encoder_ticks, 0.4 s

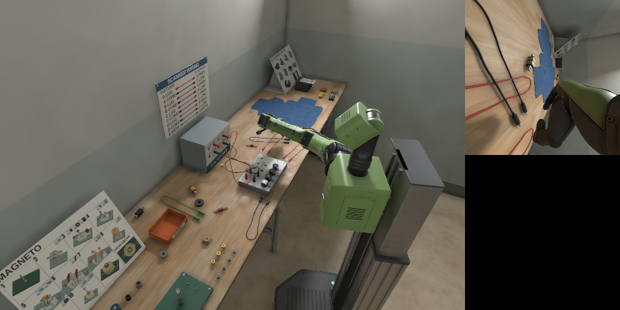R joints 19 63 62 -105 35, 273 -730 73, -72 -6 -70, 5 -100 3, 13, tips 18 28 106, 17 67 108, 6 44 74, -10 40 66. Torso joints 619. Base. Camera 323 805 1059, 14 -78 -61, -99 -17 -1
2269,2765,2753,848,2448,13,18,28,106,17,67,108,6,44,74,-10,40,66,619,0,0,2048

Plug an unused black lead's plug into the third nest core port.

2266,2745,2723,874,2459,12,18,28,106,17,67,107,6,44,74,-10,40,65,619,0,0,2048
